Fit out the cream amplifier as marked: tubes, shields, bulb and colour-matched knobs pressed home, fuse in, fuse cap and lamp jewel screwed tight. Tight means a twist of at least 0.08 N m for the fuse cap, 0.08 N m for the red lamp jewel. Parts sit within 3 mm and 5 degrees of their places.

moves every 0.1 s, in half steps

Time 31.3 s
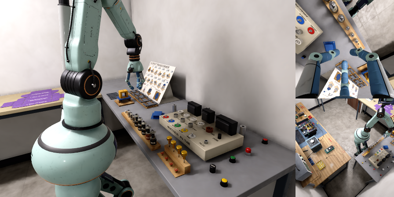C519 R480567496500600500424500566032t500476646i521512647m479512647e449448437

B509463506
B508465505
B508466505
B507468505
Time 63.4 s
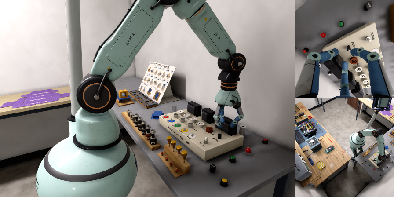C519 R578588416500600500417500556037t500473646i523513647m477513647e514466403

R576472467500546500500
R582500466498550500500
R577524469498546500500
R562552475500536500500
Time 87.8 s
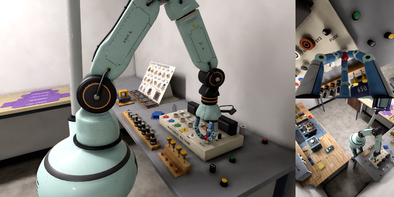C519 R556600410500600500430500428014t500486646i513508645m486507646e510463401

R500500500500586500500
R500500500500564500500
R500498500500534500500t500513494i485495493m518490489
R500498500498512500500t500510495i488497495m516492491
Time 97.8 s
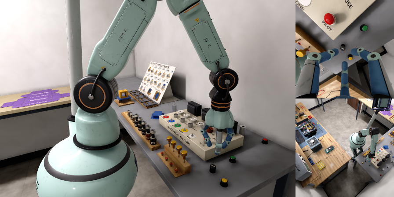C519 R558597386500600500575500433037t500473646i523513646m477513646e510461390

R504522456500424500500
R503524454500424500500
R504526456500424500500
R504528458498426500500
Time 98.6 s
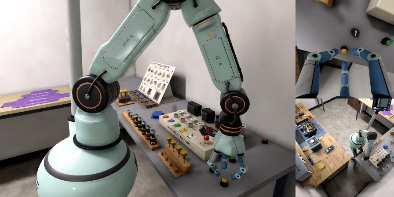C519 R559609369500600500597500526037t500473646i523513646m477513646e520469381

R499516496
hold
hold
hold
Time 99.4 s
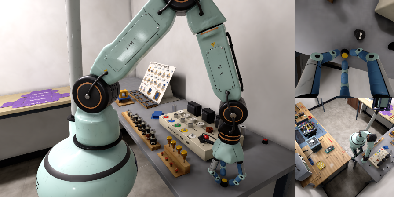C519 R559616369500600500596500529029t500478646i520511646m480511646e524473380

R500514500t500505500m504498500
Rt500505500i496498500m504498500
Rt500505500i496498500m504498500
Rt500505500m504498500
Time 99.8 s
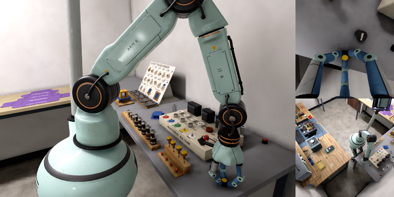C519 R559617369500600500596500529019t500484647i516509646m484510647e525475380

Rt500499500i496498500m499500500
Rt500504498i496497498m505496497
Rt500510494i488493493m513492492
Rt500513494i487492492m516491491
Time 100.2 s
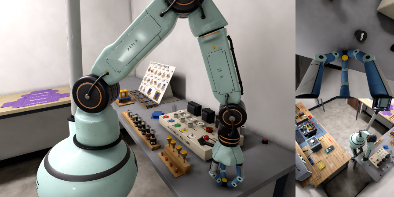C519 R559617369500600500596500529016t500485646i514508646m485509646e525475380

R500496500i488493493m515492492
R499480502500498500500t500511495
R498460509
R491440531500494500500m514491493
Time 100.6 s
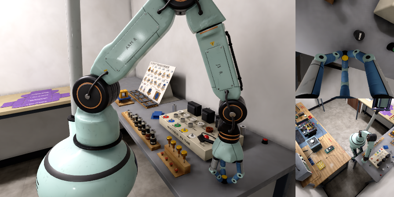C519 R559613369500600500595500530016t500486646i514508646m485509646e522471381

R483430556500492500500
R477434575500488500500i487492493m515490492
R474446589500486500500t500513493i485491491m517489490
R472456597500484500500t500515492i483490489m519488488
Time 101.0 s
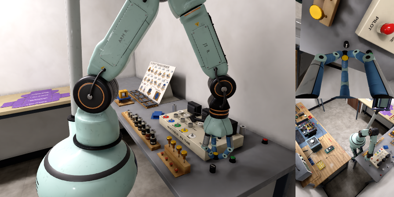C519 R554599385501600500593499538015t500486646i514508646m485509646e510461390

R472464597500484502500i482490489
R470468600500484502500t500515492
R471472602502484500500
R469476604502484501500
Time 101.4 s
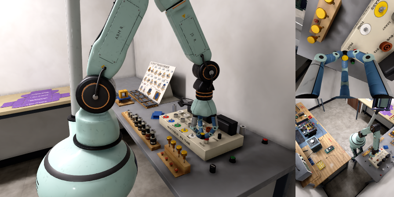C519 R548592406501600499588499548015t500486646i513508646m485509646e500456398

R469480604500484502500
R471490604502484500500
R471500604502484500500
R476520588502486501500
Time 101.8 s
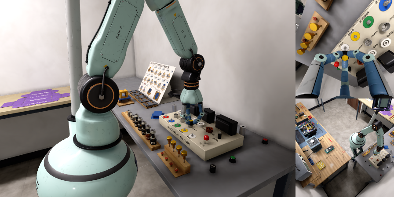C519 R541589429501600499581500559015t500486646i513508646m485509646e495455406

R481536568502490501500
R491542539502494501500
R497536515
R499522502t500513493i486491491m517489490
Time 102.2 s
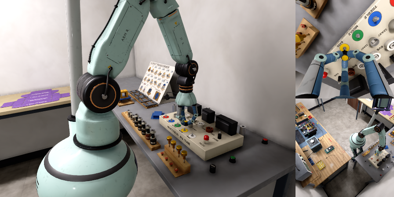C519 R539597438500600500578500563015t500486646i513508646m485509646e500460413

Rt500510495i488493493m514491492
hold
hold
R498502500
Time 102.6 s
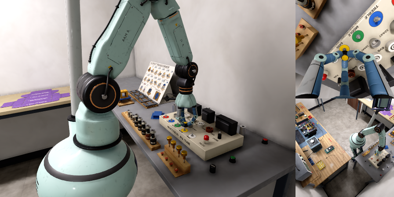C519 R539598438500600500578500563016t500486646i513508646m485509646e501460413

R496504499
R496504499
R498504500
R498504500
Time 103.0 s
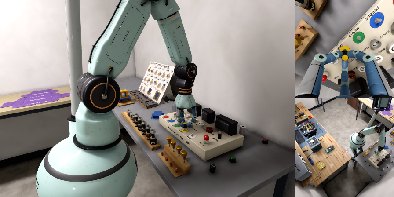C519 R538599438500600500578500563016t500486646i513508646m485509646e501460413

R500506500
R500506500
R500508500
R500508500
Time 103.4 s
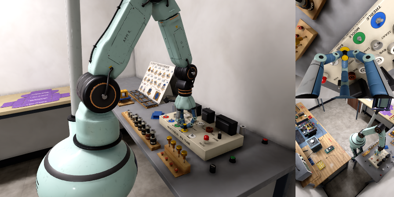C519 R538600438500600500578500563016t500486646i513508646m485509646e502461414

R500506500
hold
hold
hold
R500506500t499516491i482489488m520487487
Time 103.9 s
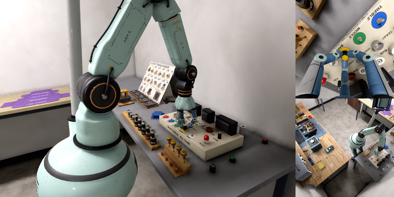C519 R538601438500600500578500563015t500486646i513508646m485508646e503461414

R500514500t499520489i478487485m524485483
R500518500m525485483
R500520500i478487485
R500522500t499521488i476486484m526484482
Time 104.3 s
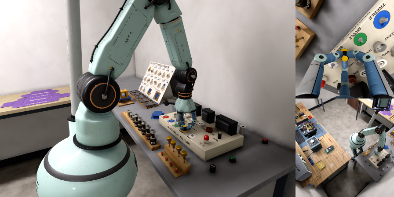C519 R538604438500600501578499563014t500486646i513507644m486508645e505463415

R500526500t499524486i474485481m528483479
R500524500t500526483i471483477m531482476
Rt500528482i470482475m531481475
R498514500
R498504500
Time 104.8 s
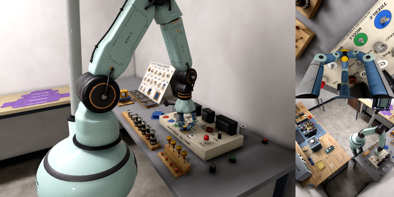C519 R538604438501600501578499563013t500486646i512507644m487508644e505463416

R500494500
R500488500
R500488500
hold
hold
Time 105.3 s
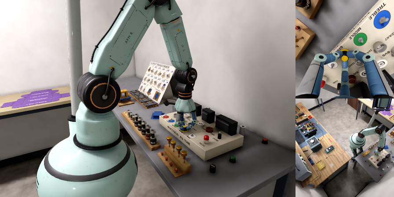C519 R538604438500600500578500563014t500486646i513507645m487508645e504463415

R500494500t500515492i483490489m518489489
R500500498t500501500i499500500m501500500
Rt500498500i502501500m498501500
R498500500t500496500i503502500m497502500
Rt500492499i505503500m494503500
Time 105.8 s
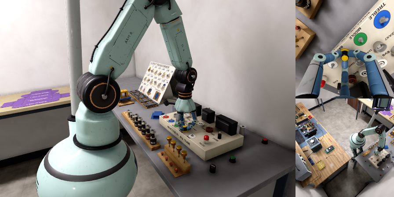C519 R538604438500600500578500563020t500483647i515509645m484510645e505463415

Rt500492500i507504501m493504501
Rt500495500i504503501m496502501
R500498500t500496500i504502501m496502501
R502480500t500498500
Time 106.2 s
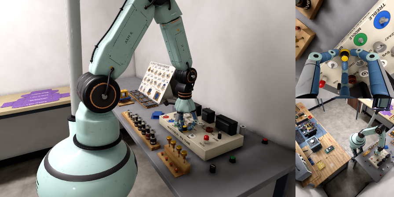C519 R538604438500600500578500563034t500475646i521512646m479513646e504463415

R508458498
R530442495i501501500
R557438490500502498500
R584446488501506498500
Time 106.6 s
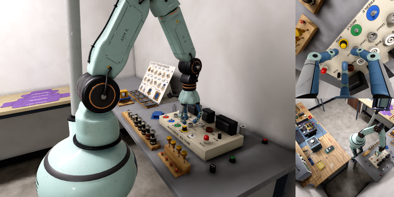C519 R544592437501600501578499562037t500474646i523513646m477514646e500459411

R600460486501506498500
R608474486501504498500
R610480486501506496500
R611486484501506496500
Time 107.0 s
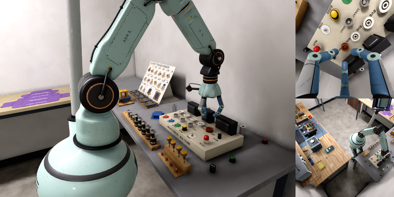C519 R567585434502600502581497559037t500474646i523513646m477514646e507462408

R609488484503506495500
R614492485503506495500
R612498486501506496500
R610506486501506496500
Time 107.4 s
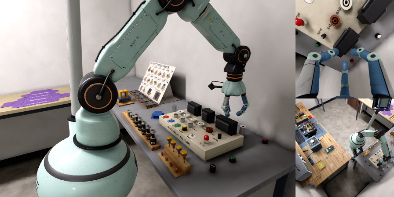C519 R591584431505600504583494555037t500474646i523513646m477514646e519472408

R610512486502504493500
R607522484502504493500
R603534485501506496500
R594554488501506496500
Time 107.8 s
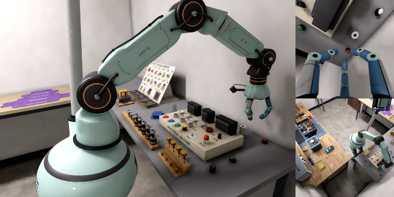C519 R614588428507600505585491552037t500474646i523513646m477514646e533488407

R582572491501504496500
R554580495501502496500
R530580497
R514566499501502498500
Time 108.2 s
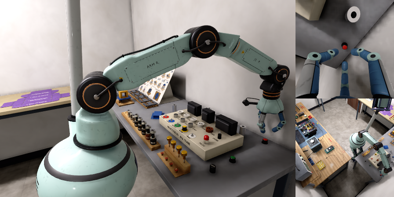C519 R627605426509600505586490550037t500474646i523513646m477514646e543507406

R506548501
R502526501
hold
hold
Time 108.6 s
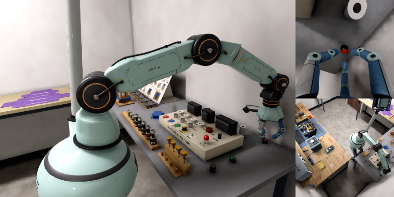C519 R628611426509599505586489549037t500474646i523513646m477514646e545512407

hold
R497514503t500504500i496498500m504497500
R495526505
R497530505t500504500i496498500m504497500
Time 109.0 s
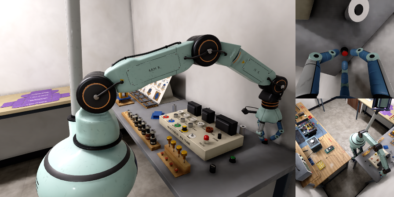C519 R627614427509599505586489549031t500477646i520512646m479512647e545513407

R500526502t500504500i496498500m504498500
R500516500t500504500i496498500m504498500
Rt500504500i496497500m504498500
Rt500504500i496497500m504498500
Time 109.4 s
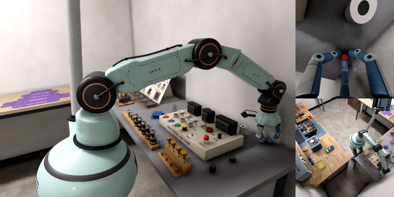C519 R627618427509599505586489549022t500481646i516510647m484509647e546515407

Rt500504500i496497500m504498500
Rt500501500i499500500m501500500
Rt500505497i492496495m508495495
Rt500511494i484491490m516491490
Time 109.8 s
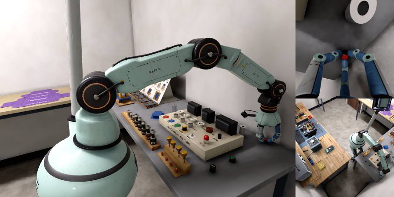C519 R627618427509599505586489549018t500483646i515508647m485508647e546515407

Rt500516492i480488487m520488487
R500496500
R498478500i482490489m518489489
R496458501500498500500
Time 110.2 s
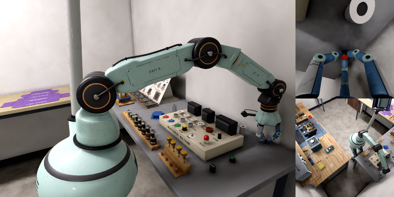C519 R627616427509599505586489549015t500484646i513507645m487508646e545514407

R489434505500496500500
R478420509500494500500
R461414518500490500500
R446420525500486500500
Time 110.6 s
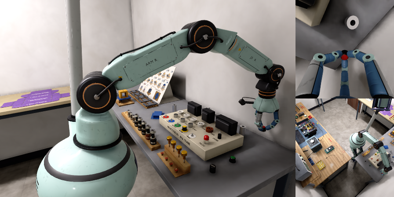C519 R623600429510599506584489553015t500484646i513508645m486508646e540499408

R432432533500482500500
R420446536500480502500
R413458539500476502500
R409468542499476502500
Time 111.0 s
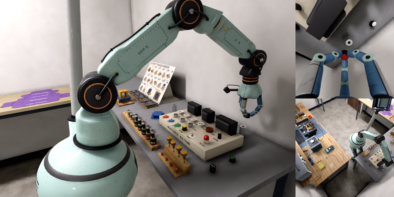C519 R606587437509599508575488565015t500484646i513508645m486508646e528481410

R406480545499476502500
R406486545500474502500
R405492543500474502500
R405496543500474502500
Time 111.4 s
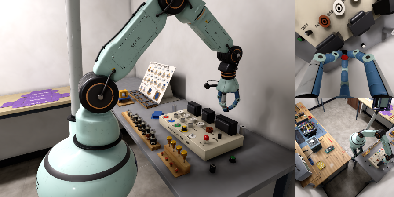C519 R586584447508599509561489578015t500484646i513508645m486508646e516470413

R404500544500474502500
R405504543500476502500
R408506545500476502500
R406506545500474500500
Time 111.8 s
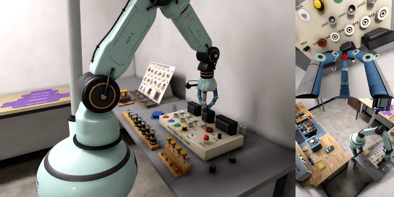C519 R565584456506599510545489588015t500484646i513508645m486508646e506464415

R404508544500474500500
R404508544500474502500
R406512545500474502500
R408514545500476502500
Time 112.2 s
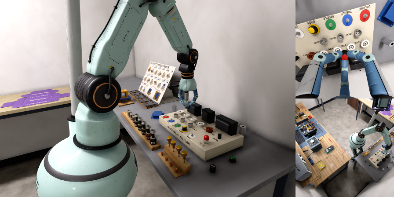C519 R544586466504599511527489596015t500484646i513508645m486508646e497460418

R407518543500476502500
R409524542500476502500
R423532537500478502500
R437536529500482502500
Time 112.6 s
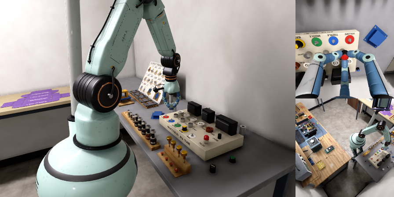C519 R524591475502599511510489599015t500484646i513508645m486508646e493460424

R461536518500490502500
R483532508
R497518503
R500506500
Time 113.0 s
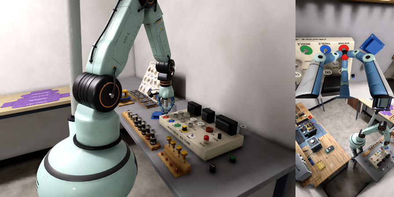C519 R519598477500599511506489599015t500484646i513508645m486508646e493463428

hold
Rt500515492i483489490
hold
R500500500498500499500
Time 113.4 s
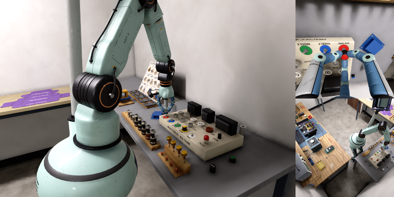C519 R519598477500599511506489599015t500484646i514507646m487508646e493463428

R500500500494500499500
R500502502492498500500
R500504502490500500500
R500504500490500500500
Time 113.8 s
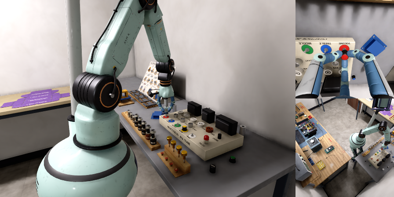C519 R519598477500600505505495600015t500484646i514507646m487507646e494464430

R500502502492500500500
R500500500494500499500
R500502500
R500504500498500500500
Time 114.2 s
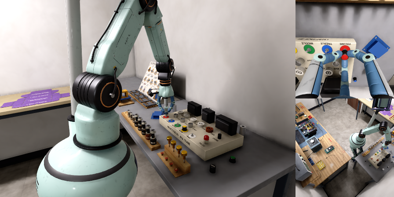C519 R519599477501600501505499600015t500484646i514507646m487507646e494465432

R500506500
R500506500
R500506500
R500508500
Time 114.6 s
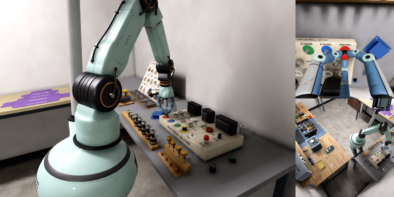C519 R519600477500600500505500600015t500484646i514507646m487507646e494466433

R500506500
R500504500
hold
hold
